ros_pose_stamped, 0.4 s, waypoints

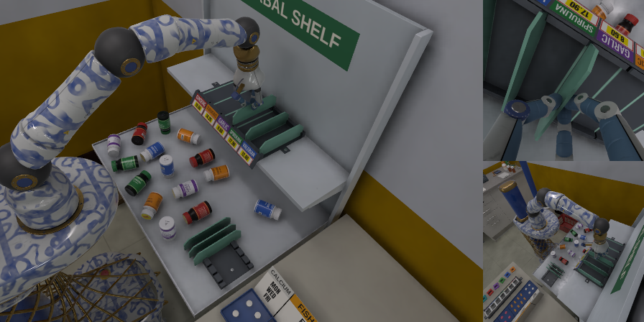R 682 -29 1044, 16 -1 -99, 1 100 -1, 0, tips 0 -10 146, 6 4 145, -5 4 146. Base. Camera 142 -658 1728, 42 50 -76, 81 -59 5
pose: {position: {x: 0.6821, y: -0.0292, z: 1.0435}, orientation: {x: 0.005, y: 0.997, z: -0.006, w: 0.082}}
gripper: {position: 0.0003}
thumb: {thumb_x: 0.0000, thumb_y: -0.0100, thumb_z: 0.1465}
index: {index_x: 0.0061, index_y: 0.0044, index_z: 0.1453}
middle: {middle_x: -0.0052, middle_y: 0.0045, middle_z: 0.1459}
base: {forward: 0.0000, left: 0.0000, turn_left: 0.000}

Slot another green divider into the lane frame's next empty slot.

pose: {position: {x: 0.6810, y: -0.0289, z: 1.0357}, orientation: {x: 0.005, y: 0.996, z: -0.006, w: 0.091}}
gripper: {position: 0.0061}
thumb: {thumb_x: 0.0000, thumb_y: 0.0066, thumb_z: 0.1371}
index: {index_x: -0.0108, index_y: -0.0065, index_z: 0.1333}
middle: {middle_x: 0.0127, middle_y: -0.0075, middle_z: 0.1329}
base: {forward: 0.0001, left: 0.0000, turn_left: 0.000}
